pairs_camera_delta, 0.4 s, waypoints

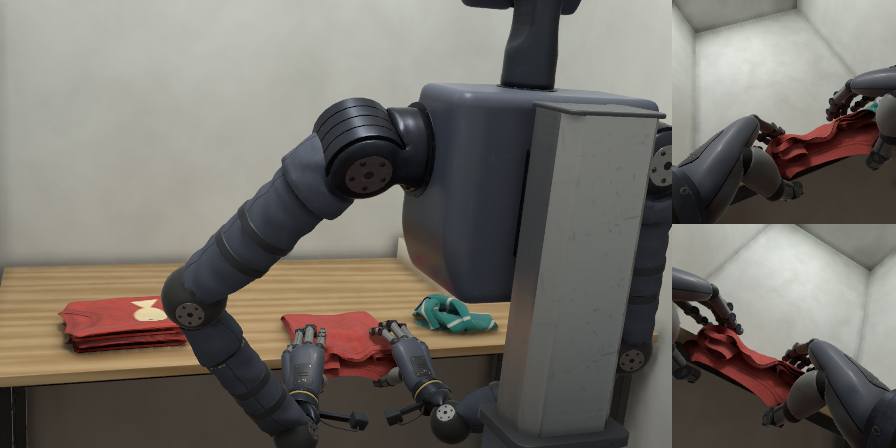R 80 252 1543, -51 9 85, -4 -100 9, 81, tips 15 -3 125, 21 92 125, 4 94 125, -12 95 122, -27 89 109. L -29 254 1505, 13 7 99, 4 100 -8, 76, tips 15 -5 124, 21 -98 126, 4 -94 125, -13 -96 122, -27 -83 111. Base. Camera 610, 7 -97 -24

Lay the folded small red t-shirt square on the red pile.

R: position x=+1 y=-2 z=-4 grip=-13 thumb thumb_x=+0 thumb_y=+7 thumb_z=+0 index index_x=+0 index_y=-8 index_z=+0 middle middle_x=+0 middle_y=-8 middle_z=+0 ring ring_x=+0 ring_y=-8 ring_z=+0 little little_x=+0 little_y=-8 little_z=+0 | L: position x=+1 y=-2 z=-3 grip=-9 thumb thumb_x=+0 thumb_y=-6 thumb_z=+0 index index_x=+0 index_y=-6 index_z=-2 middle middle_x=+0 middle_y=+8 middle_z=+0 ring ring_x=+0 ring_y=+5 ring_z=+0 little little_x=-1 little_y=-3 little_z=-2 | base forward=+0 left=+0 turn_left=+0.0
